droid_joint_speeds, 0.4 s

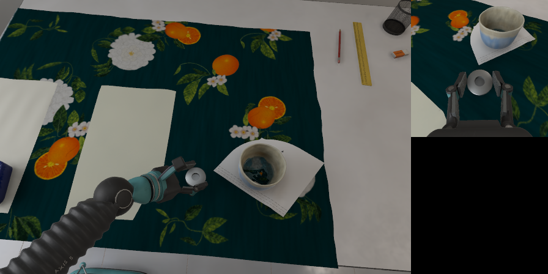R joints 31 -3 109 -42 30 -127, 507 -362 51, 44 -66 -60, -83 -56 0, 54. Torso joints 131. Camera 281 -385 736, 45 1 -89, 7 -100 3

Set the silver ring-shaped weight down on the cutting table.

[-0.12, -0.18, 0.17, 0.05, -0.01, -0.07, 0.54, 0.000]
